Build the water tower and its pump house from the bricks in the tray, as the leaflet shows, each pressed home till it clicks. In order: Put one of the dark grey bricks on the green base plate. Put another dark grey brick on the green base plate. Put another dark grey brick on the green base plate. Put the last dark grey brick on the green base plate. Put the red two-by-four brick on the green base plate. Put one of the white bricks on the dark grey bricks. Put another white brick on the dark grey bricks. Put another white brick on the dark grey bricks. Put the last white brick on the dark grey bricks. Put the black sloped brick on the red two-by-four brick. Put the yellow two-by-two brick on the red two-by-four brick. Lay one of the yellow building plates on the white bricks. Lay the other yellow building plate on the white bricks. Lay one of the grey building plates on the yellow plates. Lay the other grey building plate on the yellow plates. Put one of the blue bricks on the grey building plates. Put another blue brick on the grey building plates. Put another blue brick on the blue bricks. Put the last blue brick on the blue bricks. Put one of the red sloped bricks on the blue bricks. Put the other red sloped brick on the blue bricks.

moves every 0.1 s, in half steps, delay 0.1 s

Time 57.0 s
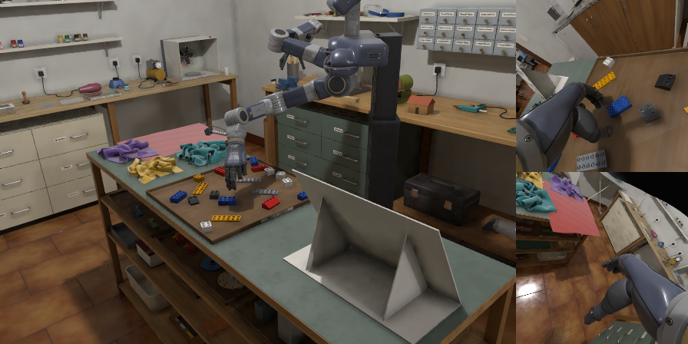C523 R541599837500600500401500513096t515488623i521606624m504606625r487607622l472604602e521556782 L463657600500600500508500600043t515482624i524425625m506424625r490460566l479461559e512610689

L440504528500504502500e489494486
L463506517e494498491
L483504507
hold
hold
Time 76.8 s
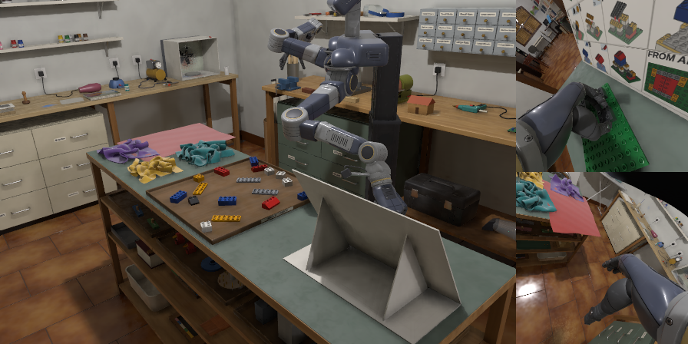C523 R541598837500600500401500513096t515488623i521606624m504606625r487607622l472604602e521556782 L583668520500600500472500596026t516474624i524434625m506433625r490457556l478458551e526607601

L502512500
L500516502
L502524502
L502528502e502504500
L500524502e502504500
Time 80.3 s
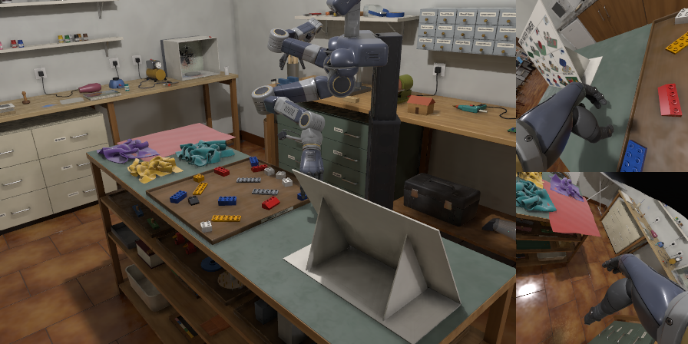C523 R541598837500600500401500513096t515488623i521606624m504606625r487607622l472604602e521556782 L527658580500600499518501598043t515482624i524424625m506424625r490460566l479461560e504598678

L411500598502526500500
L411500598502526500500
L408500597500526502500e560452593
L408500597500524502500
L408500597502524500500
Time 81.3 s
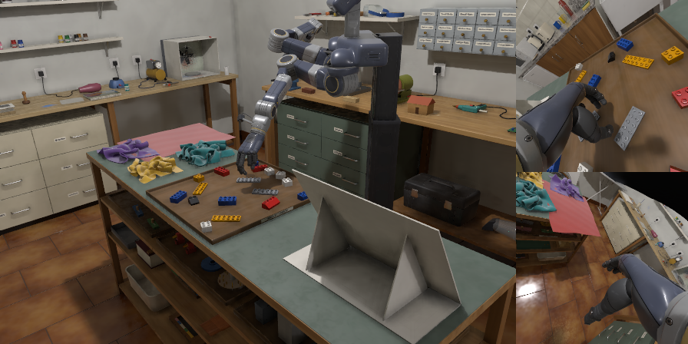C523 R541599838500600500401500513096t515488623i521606624m504606625r487607622l472604602e521556782 L476658635500600499561501580043t515482624i524424625m506424625r490460566l479461560e531576716

L414500594502520500500e519520515
L424502581500516500500e514530512
L435502567500512502500e507528505
L454504547500508502500
L471504530500504500500
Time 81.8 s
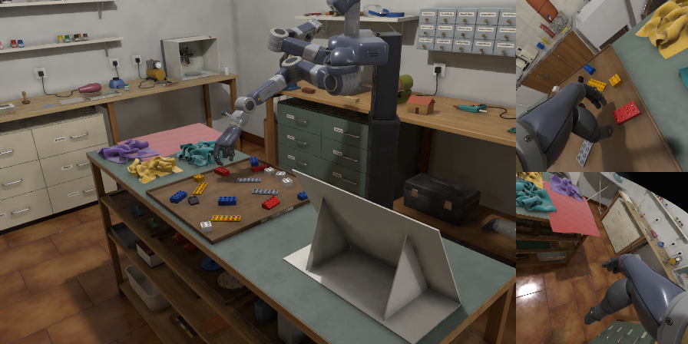C523 R541599838500600500401500513096t515488623i521606624m504606625r487607622l472604602e521556782 L454658658500600499572501569043t515482624i524424625m506424625r490460566l479461560e535583719

L486502515
hold
hold
hold
hold
hold
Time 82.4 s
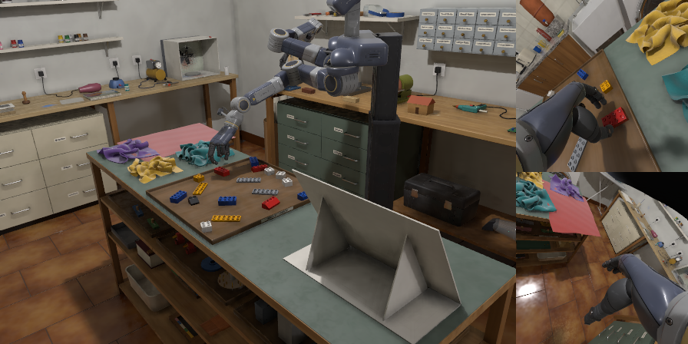C523 R541599837500600500401500513096t515488623i521606624m504606625r487607622l472604602e521556782 L452658660500600499572501569043t515482624i524424625m506424625r490460566l479461560e535584719

L501500496
hold
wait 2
L506524497502502500500
L507546497
L506550497e493528493
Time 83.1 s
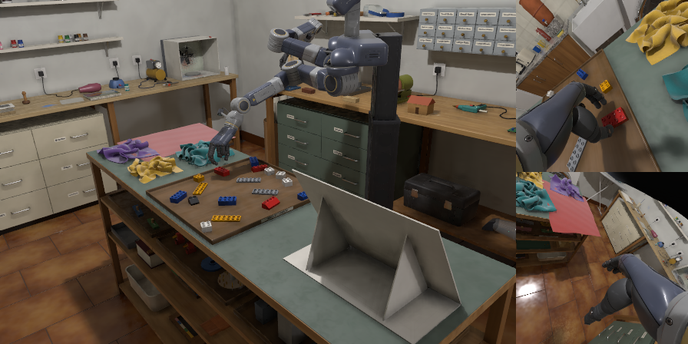C523 R541599838500600500401500513096t515488623i521606624m504606625r487607622l472604602e521556782 L453662660500600500573500568043t515482624i524424625m506424625r490460566l479461560e534587718

L502542498t500496500i500504500m500504500e495522495
L502524498t500495500i500505500
Li500505500m500504500
Lt500496500i500505500m500504500
Lt500496500i500505500m500504500
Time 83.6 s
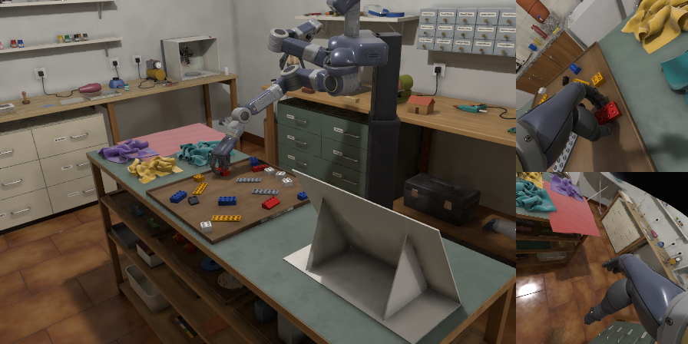C523 R541599837500600500401500513096t515488623i521606624m504606625r487607622l472604602e521556782 L453669660500600500573500568034t515478624i524429625m506429625r490460566l479461560e533590717

Li500505500m500504500
Lt500501500i500503500m500504500
Lt500499500i499501500m500499500
Lt501488497i499505498m500504498r500500499l500499498
Lt502476493i498510497m499508497r500500497l501500497
L504494497t503471490i498514495m499512495l501500497
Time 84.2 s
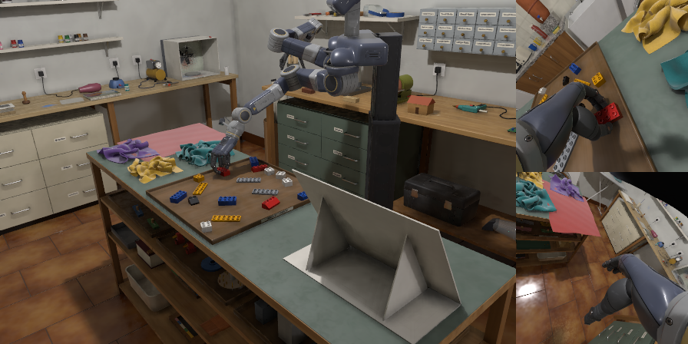C523 R541599837500600500401500513096t515488623i521606624m504606625r487607622l472604602e521556782 L453669660500600500573500568028t515475624i524433625m506432625r490460565l478461559e533590717

L505474495t502473491i498514496m499512496r500500497l501499497
L512450490500498502500i498515496m500513496r500500497l501499497
L536444467500494502500e505454507
L564450439500488500500r500500497l500500498e505446503
L585470421500484498500e500456498
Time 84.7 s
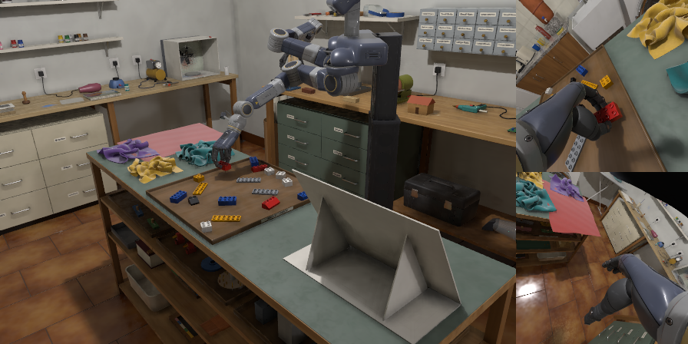C523 R541599838500600500401500513096t515488623i521606624m504606625r487607622l472604602e521556782 L458660655499600500571501571026t515474624i523434625m506433625r490460561l479460555e535580719

L594490413502480498500m499512495r500499497l500500498e490470492
L595498411500478500500e483478487
L595500411500478500500
L597500411500478500500r500499498l500499499
L597502411500478500500
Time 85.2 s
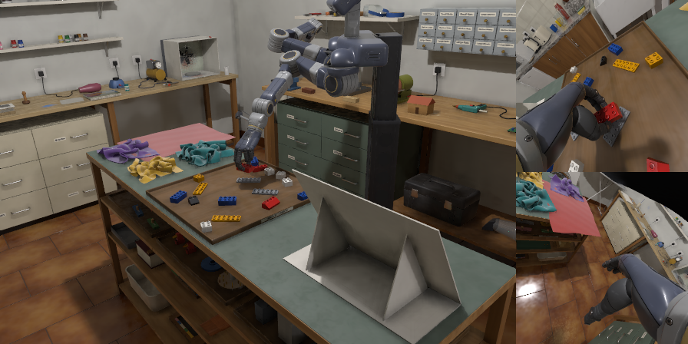C523 R541599837500600500401500513096t515488623i521606624m504606625r487607622l472604602e521557782 L483657632499600501556500583026t515474624i523434625m506433625r490459558l479460552e531576715

L597502411500478498500
L597500411500476498500r499498499l500499499
L597500411500474500500e446544451
L595500411500474500500e441550434
L595502411500474500500e438552418
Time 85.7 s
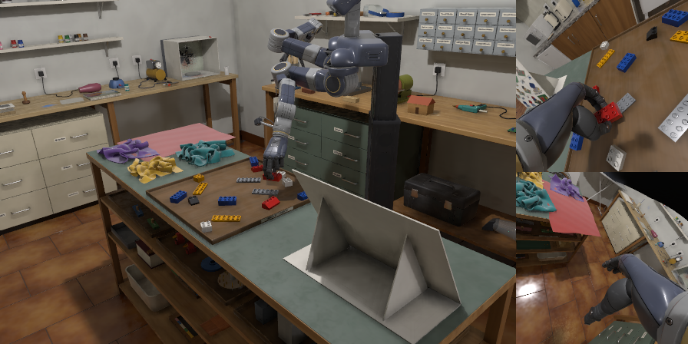C523 R541598838500600500401500513096t515488623i521606624m504606625r487607622l472604602e521556782 L509657608500600500536500593026t515474624i523434625m506433625r490457556l478458551e518589704

L597502411500476500500e437552402
L597500411500476500500
L597500411500474500500
L595500411500474500500
L597500411500476500500e474532360
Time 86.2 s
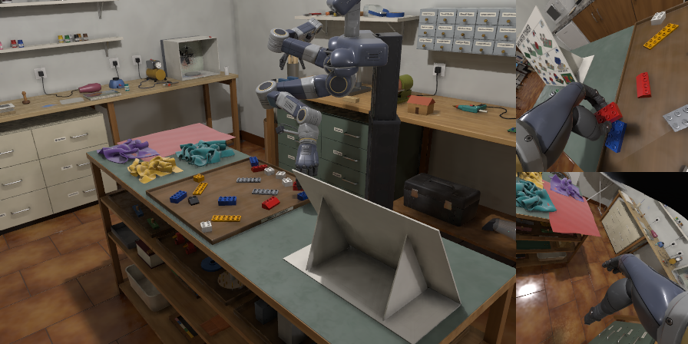C523 R541599837500600500401500513096t515488623i521606624m504606625r487607622l472604602e521556782 L535657584499600500513500599026t515474624i523434625m506433625r490457556l478458551e503603672

L598502413500476500500e490524357
L598502413500476500500e506522360
L598500413498476498500e522514366
L598500413498478498500e531508372
L598500413498478500500e542506378
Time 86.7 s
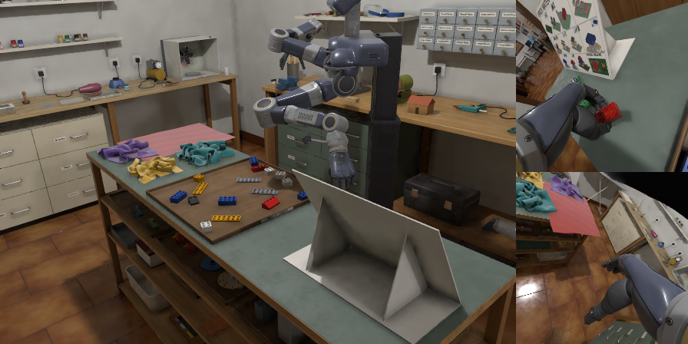C523 R541598837500600500401500513096t515488623i521606624m504606625r487607622l472604602e521556782 L561658560500600501491499600026t515474624i523434625m506433625r490457556l478458551e506607633

L596500415498480500500e552502386
L587506423500482498500e552500407
L575512433498484498500e550502428
L554522451498490498500
L531530472498494500500
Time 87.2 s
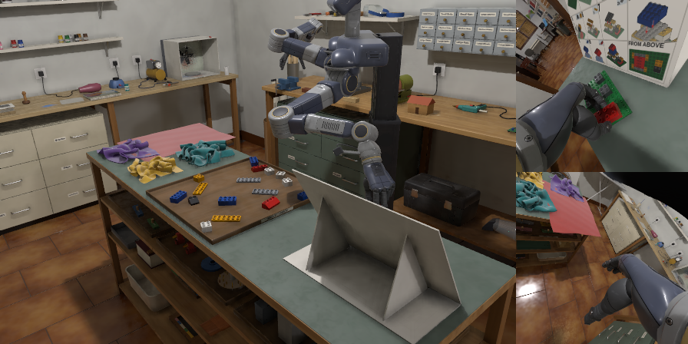C523 R541598837500600500401500513096t515488623i521606624m504606625r487607622l472604602e521556782 L584660540500600501475499597026t515474624i523434625m506433625r490457556l478458551e519608609

L512530488498496500500
L504524497t501473491i499514495
L500518502
L500512502
L502506500
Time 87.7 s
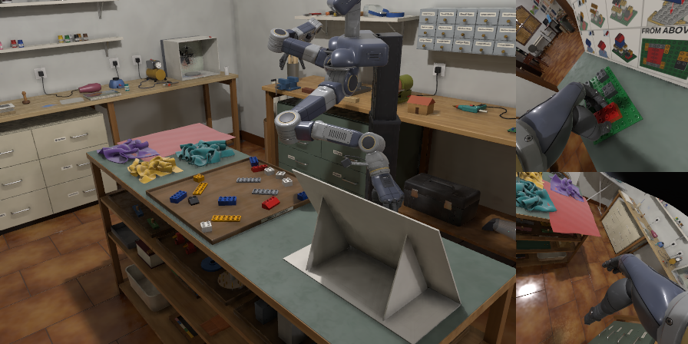C523 R541598837500600500401500513096t515488623i521606624m504606625r487607622l472604602e521557782 L586667537500600500473500596026t514474624i524434625m506433625r490457556l478458551e521612609

L502502500
hold
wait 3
L503498504
hold
hold
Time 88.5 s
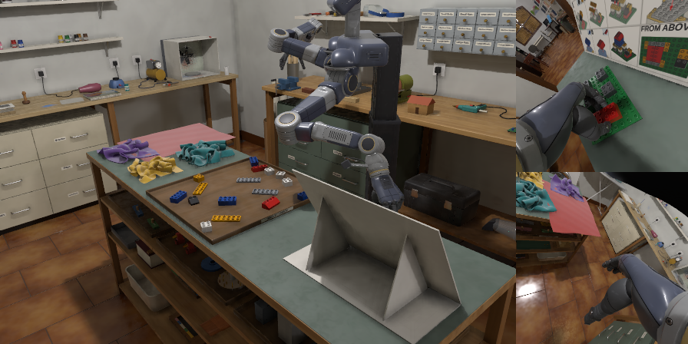C523 R541598837500600500401500513096t515488623i521606624m504606625r487607622l472604602e521556782 L586667537500600500473500596026t514474624i524434625m506433625r490457556l478458551e521612609

L500500502
hold
L502500502t504473491
L504502501500494500500
L504504501500488500500
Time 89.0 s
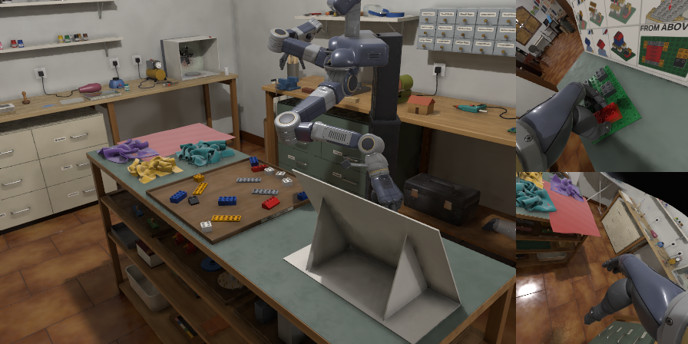C523 R541598837500600500401500513096t515488623i521606624m504606625r487607622l472604602e521556782 L586668538500600500471500596026t514474624i524434625m506433625r490457556l478458551e521612609

L502506502500490500500
L502508502
L502510500
L502512500
hold
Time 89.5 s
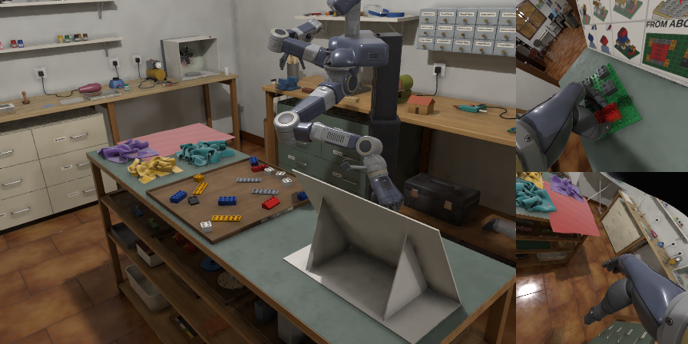C523 R541599837500600500401500513096t515488623i521606624m504606625r487607622l472604602e521556782 L587669538500600500467500594026t514475624i524434625m506433624r490457556l478458551e521612610

hold
hold
L502514500t504469489i498515496m500514495e500498498
L502518500t504468488i498515495m500514494
L500522500
L500528500
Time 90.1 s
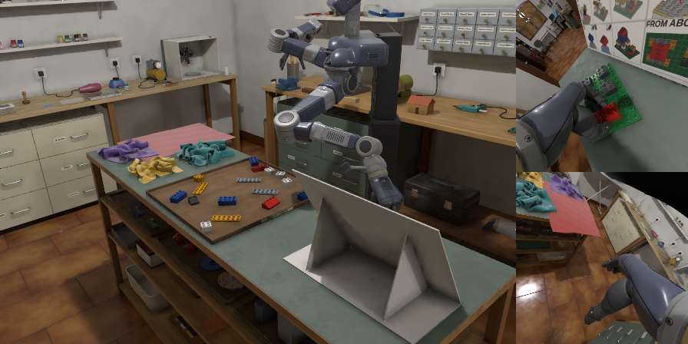C523 R541599838500600500401500513096t515488623i521606624m504606625r487607622l472604602e521557782 L587669538500600499467501594025t514474624i524435625m507434624r490457556l478458551e520612610

L500534500
L502536500
hold
hold
hold
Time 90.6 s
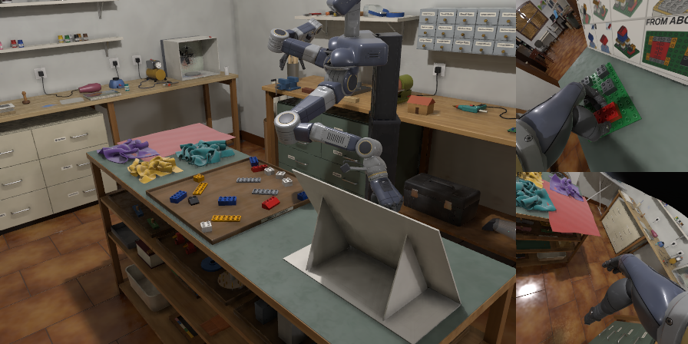C523 R541599838500600500401500513096t515488623i521606624m504606625r487607622l472604602e521557782 L587670538500600499467501594025t514474624i524435625m507434624r490457556l478458551e521613610

L500522500
L500514500
L502518500502500502500
L502524502500500502500
L502530502498500502500
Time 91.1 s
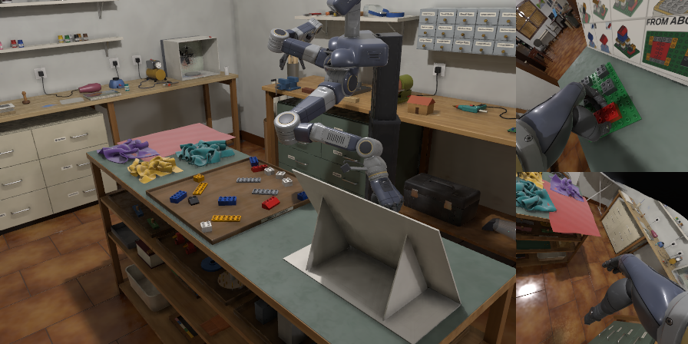C523 R541599838500600500401500513096t515488623i521606624m504606625r487607622l472604602e521557782 L587670538499600498466502594025t514475624i524435625m507434624r490457556l478458551e521613610

L502536502
L502538502
hold
hold
L500520500
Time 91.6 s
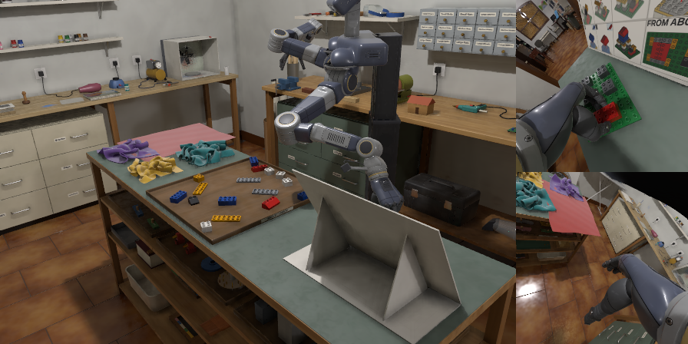C523 R541599838500600500401500513096t515488623i521606624m504606625r487607622l472604602e521557781 L587670538499600497466502594025t514474623i524434625m507433624r490457556l478458551e521613610

L500504500502502502500t503475493i498512497m499511497e496492501
L502502502t501492498i499504499m500504499
Lt500501500i500499500m500499500
Lt500502500i500498500m500498500
Lt500503500i500497500m500497500
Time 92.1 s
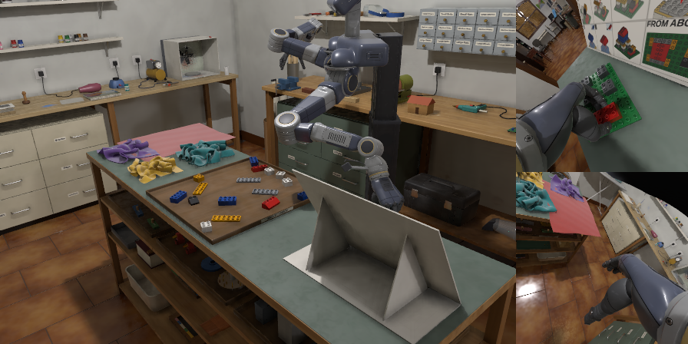C523 R541598837500600500401500513096t515488623i521606624m504606625r487607622l472604602e521556782 L587670538498600498467501594030t514476624i524432625m507431624r490457556l478458551e521612610

Lt500503500i500497500m500497500
Lt500503500i500497500
L502500500t500503500m500499500r500501501l500500501
L502496500i500498500
L504474501502506498500t500501500i500498500r500500501
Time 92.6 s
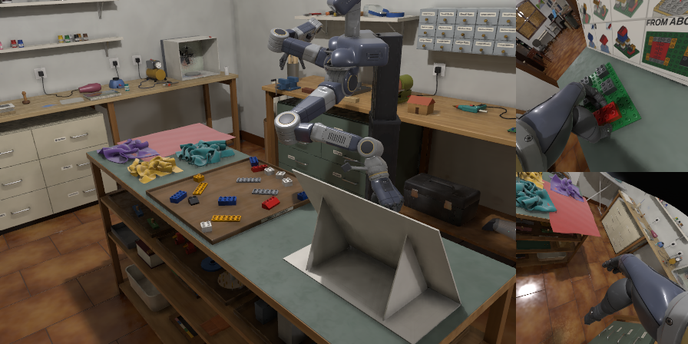C523 R541598837500600500401500513096t515488623i521606624m504606625r487607622l472604602e521556782 L587669538498600499468501595037t514480624i524429625m507429624r490458557l478458552e521612610

L507456503504512497500r500500502l500500501
L507466503i500499500m500499500r500501504l501503503
Lt501500501m500498501l501501503
Li500499501r501503504l501503504
Lt501496501i500503501m499503501r500501506l501501505
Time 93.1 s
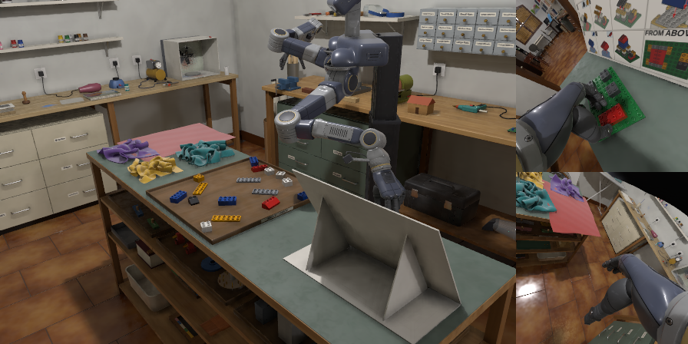C523 R541598837500600500401500513096t515488623i521606624m504606625r487607622l472604602e521556782 L588664539499600500472500596039t515481624i524427625m507427625r490459561l478460555e521610608

Lt500495500i500504500
Lt500494500i500506500m500505500
Lt500495500i500506500m500505500
Lt500495500i500505500m500505500
Lt500495500i500506500m500505500
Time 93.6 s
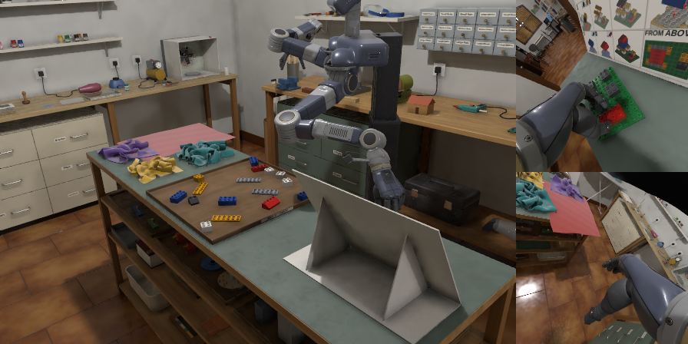C523 R541598837500600500401500513096t515488623i521606624m504606625r487607622l472604602e521556782 L587664538499600500472500596024t515473625i524435626m506434625r490460566l479461559e521610608

Lt500495500i500506500m500505500
Lt500495500i500506500m500505500
Lt500495500i500506500m500505500
Lt500495500m500505500
Li500501500m500502500
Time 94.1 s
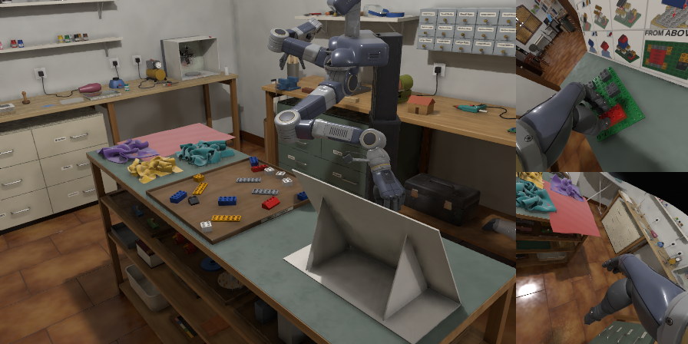C523 R541598837500600500401500513096t515488623i521606624m504606625r487607622l472604602e521556782 L587664538499600500472500596008t515466625i524443626m506442625r490460566l479461559e521610608

Lt500493498i499504499m500503499r500500499
L502500502t500498500i500501500m500502500r500500501
L502506502t500495499i500503499m500503499r500500499
L502514502t500501501i500499500m500500501r500500501
L502518500
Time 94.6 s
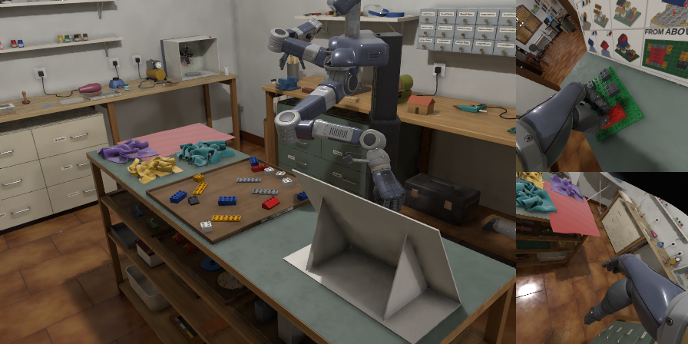C523 R541598837500600500401500513096t515488623i521606624m504606625r487607622l472604602e521556782 L588665539499600500472500596000t515460624i524446625m506445625r490460566l479461559e521611608

L502522500m500499500
L500528502t500502500i501498500m500499500e501508504
L500534502
L500538500504502499500t499503501i501498501
L500540498t499504501m500499501
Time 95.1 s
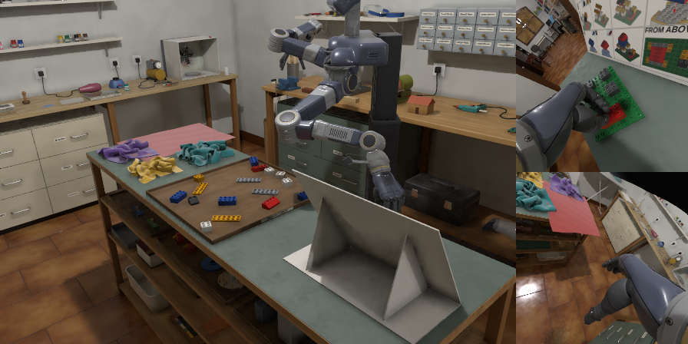C523 R541599838500600500401500513096t515488623i521606624m504606625r487607622l472604602e521556782 L588665539500600498472502596000t516460623i524445625m506445625r490460566l479461559e522612609

L500542500t499500500i500499500m501500500r500500499
L500542500t500495498i499501499m500503499r500500497l500499498
Lt500493498l501500497
Lt501491498i499503500m499504499r500500497l501500497
L502536500t501490497i499504499m500503498r500500498l501500498
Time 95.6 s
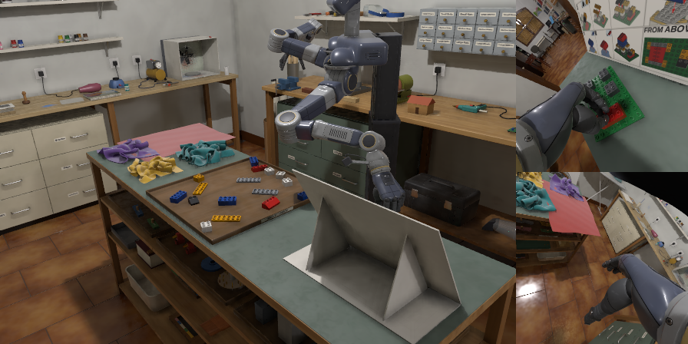C523 R541599838500600500401500513096t515488623i521606624m504606625r487607622l472604602e521556781 L587665539500600498472501596000t515460623i523445624m506448624r490460563l479461557e522612609

L502518500t501494498i500502499m500500499r500500499l500499500
L501492506t500504501i501496501m500495501r500500502l500500502
L495472515t500508502i501493502m500493502e485482507
L482458526t500510502i501492502m500492502r500500502e473476517
L463464552t500516501i500486501m500486501r500500502l500500502e454482547
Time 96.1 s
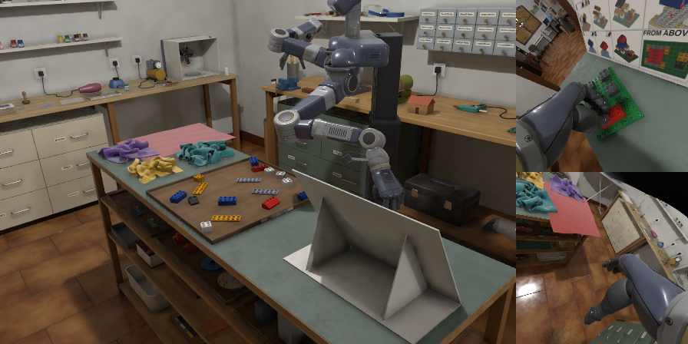C523 R541598837500600500401500513096t515488623i521606624m504606625r487607622l472604602e521557782 L586661541500600500473500596007t515463624i524441625m506441625r490460565l479461558e519609610

L443476578500498500500t500519500i500483500m500483500e442490580
L432488592t500515500e438492605
L427498597e442490623
L425500600e451482637
L425500601e463472649
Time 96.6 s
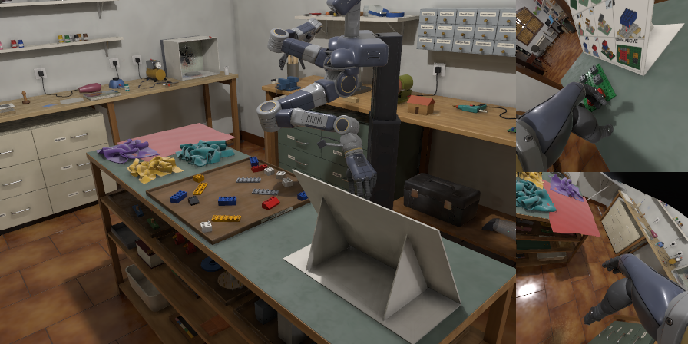C523 R541598837500600500401500513096t515488623i521606624m504606625r487607622l472604602e521556782 L567658565500600500472500596042t515482624i524425625m506425625r490460566l479461559e504606639

L425500601502498502500e475456659
L425500600e492440664
L423500600e513420665
L425502600500498500500e533398657
L428502595e549380629
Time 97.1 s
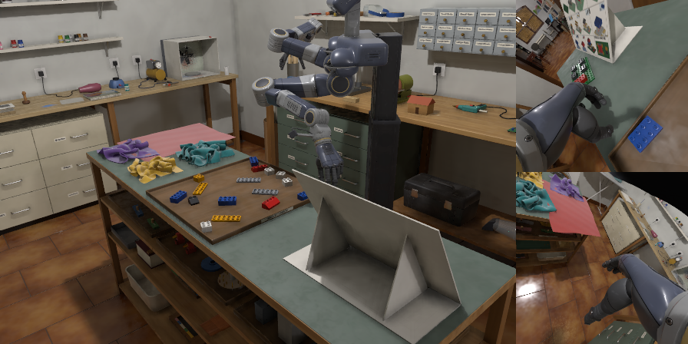C523 R541599837500600500401500513096t515488623i521606624m504606625r487607622l472604602e521557782 L546658592500600500470500595043t515482624i524425625m506425625r490460566l479461559e504588683

L431500590502498500500e557368597
L434500584e566400581
L437502575502500502500e579474593
L442502572e588524600
L448500569e585532582
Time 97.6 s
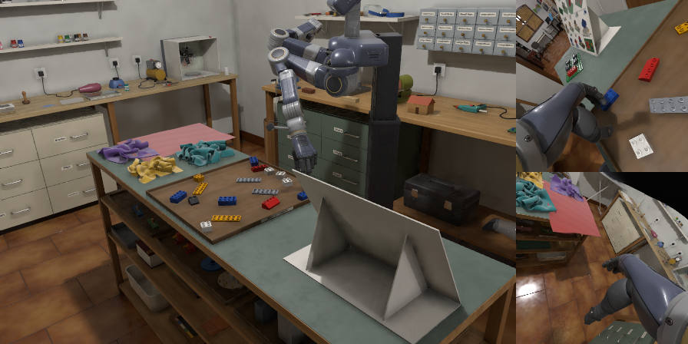C523 R541599837500600500401500513096t515488623i521606624m504606625r487607622l472604602e521557782 L528658615500600500470500595043t515482624i524425625m506425625r490460566l479461559e525572710

L453502562500498500500e572526560
L464506545e550522537
L477506529e528512519
L490504512e509500506
hold
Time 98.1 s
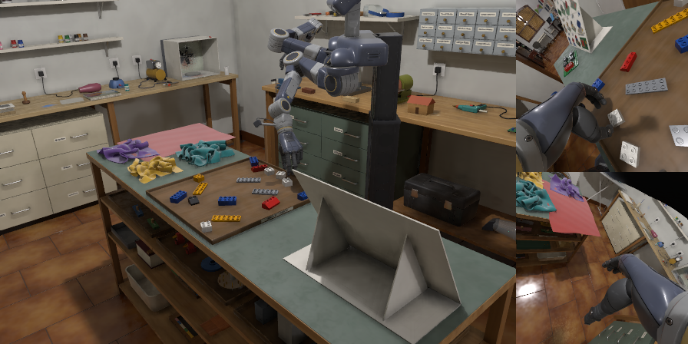C523 R541599837500600500401500513096t515488623i521606624m504606625r487607622l472604602e521556782 L519658627500600500469500595043t515482624i524425625m506425625r490460566l479461559e537576719

hold
hold
hold
hold
L501502496
L501502494
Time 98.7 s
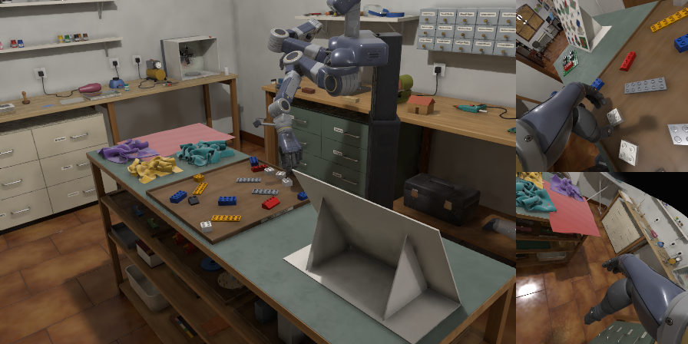C523 R541599838500600500401500513096t515488623i521606624m504606625r487607622l472604602e521556782 L519659627500600500469500595043t515482624i524425625m506425625r490460566l479461559e536576719

hold
hold
hold
L502524498
L501548496
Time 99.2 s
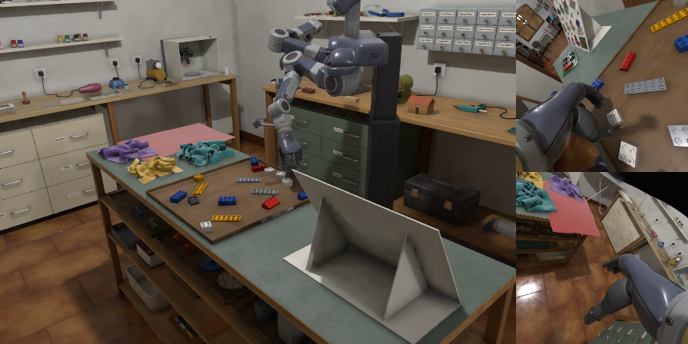C523 R541599838500600500401500513096t515488623i521606624m504606625r487607622l472604602e521556782 L519661626500600500469500595043t515482624i524425625m506425625r490460566l479461559e536577719

L501550496
L502540498t500495500i500503500m500504500
L502522498t500494500i500504500e494512499
Li500504500m500504500e496500499
L502500500500500500500t500496500i500504500m500504500
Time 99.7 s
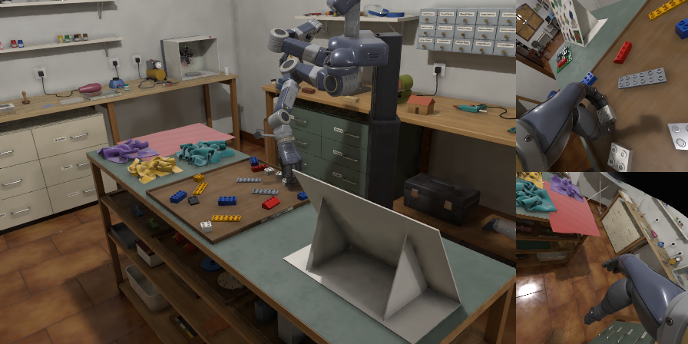C523 R541599837500600500401500513096t515488623i521606624m504606625r487607622l472604602e521556782 L519669626500600500469500595034t515477624i524428625m506428625r490460566l479461559e533583718

Lt500496500i500504500m500504500
Li500504500m500504500
Lt500501500i500504500m500502500
Lt500495499i500502500
Lt501483496i499506499m500506498r500500497l500500498
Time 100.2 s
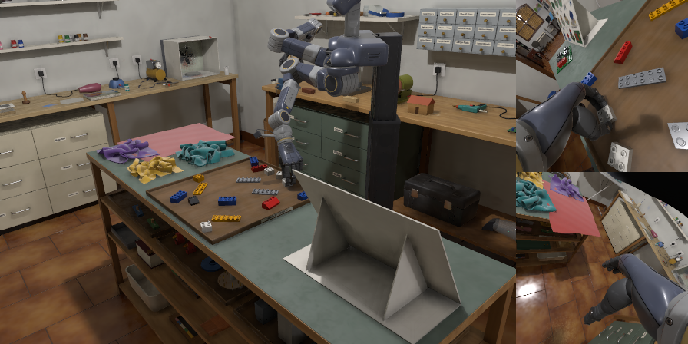C523 R541599837500600500401500513096t515488623i521606624m504606625r487607622l472604602e521556782 L519669626500600500469500595030t515476624i524432625m506432625r490460566l479461559e534583718

Lt502472491i499510497m500511496l501500497
L502496498t503472490i498512496m500513495r500500497
L503474495t503472490i498514495m499515494r500500497l501499497
L508448488t503473491i498515496r500500497e502466500
L528436462r500500497l500500498e478450482
